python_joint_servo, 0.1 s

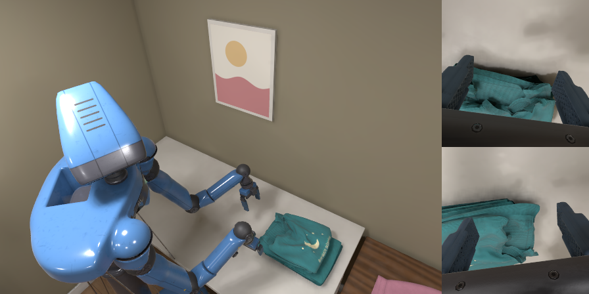R joints -23 16 111 8 -111 -22, 500 -5 992, 19 22 -96, -75 66 0, 94. L joints 14 21 96 14 -110 -58, 565 288 953, 16 -19 -97, 76 66 0, 94. Torso joints 722. Base. Camera 355 -794 2286, 5 77 -64, 99 -13 -8
right.servo_j([-0.405, 0.271, 1.940, 0.136, -1.939, -0.378])
right.gripper.move(0.094)
left.servo_j([0.250, 0.362, 1.675, 0.238, -1.919, -1.011])
left.gripper.move(0.094)
torso.move(0.722)
base.move(0.000, 0.000, 0.000)

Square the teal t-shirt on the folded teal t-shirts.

right.servo_j([-0.406, 0.278, 1.948, 0.137, -1.955, -0.375])
left.servo_j([0.250, 0.369, 1.685, 0.239, -1.933, -1.006])
torso.move(0.697)
